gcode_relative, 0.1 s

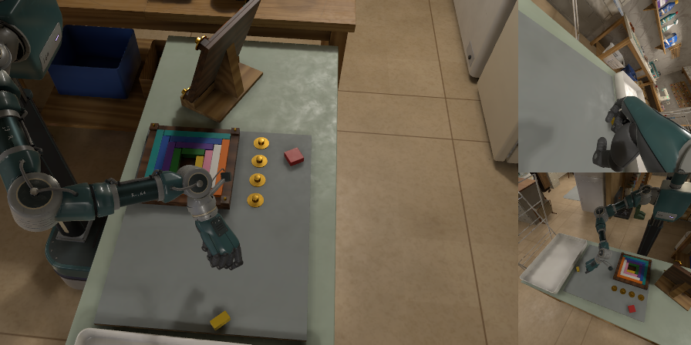R 588 -398 65, -18 -29 -94, 85 -53 1, 17, tips 17 24 106, 17 70 108, 6 43 74, -10 41 66, -22 39 59. Base. Camera 750 -902 1144, -7 59 -81, 99 12 -1

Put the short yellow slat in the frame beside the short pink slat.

G91 G1 X4.9 Y-23.3 Z-0.8 A-1.5 B0.9 C-2.5 S17.0
